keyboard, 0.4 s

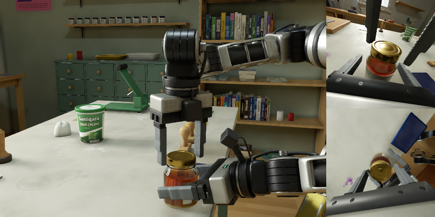R 34 224 604, 0 100 1, 87 0 49, 75. L 27 282 606, -86 25 45, 47 0 88, 100. Camera 325, 0 21 98, 100 1 0

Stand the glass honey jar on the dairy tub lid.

R> w1 i6 q18 j5 L> d43 r21 s21
